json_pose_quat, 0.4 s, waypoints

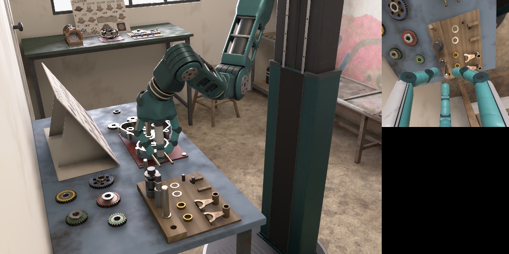R 525 156 987, 0 -1 -100, -59 80 0, 33, tips 0 -25 153, 21 12 153, -22 12 152. Base. Camera 886 922 1451, -46 -78 -43, -85 52 -3
{"arm": {"position": [0.525, 0.156, 0.987], "rotation": [0.002, 0.313, -0.950, 0.002], "gripper": 0.033, "thumb": [0.000, -0.025, 0.153], "index": [0.021, 0.012, 0.153], "middle": [-0.022, 0.012, 0.152]}, "base": [0.000, 0.000, 0.000]}

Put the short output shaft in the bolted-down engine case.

{"arm": {"position": [0.540, 0.197, 0.948], "rotation": [0.002, 0.309, -0.951, 0.001], "middle": [-0.021, 0.012, 0.152]}}
